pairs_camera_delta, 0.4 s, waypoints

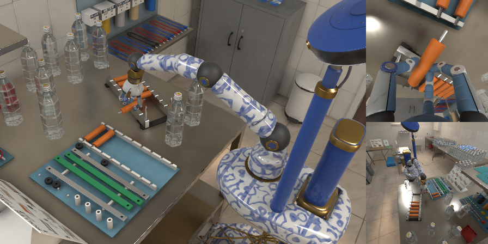R -232 -79 1703, -19 65 73, -67 -64 39, 18, tips 0 -26 146, 7 11 140, -6 11 140. Base. Camera 1200, 9 -75 -66

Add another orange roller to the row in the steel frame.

position x=+43 y=-63 z=+88 rotation rx=+1.2 ry=+4.5 rz=+6.6 grip=-15 thumb thumb_x=+0 thumb_y=+23 thumb_z=-11 index index_x=-10 index_y=-13 index_z=-8 middle middle_x=+11 middle_y=-13 middle_z=-9 | base forward=+0 left=+0 turn_left=+0.0
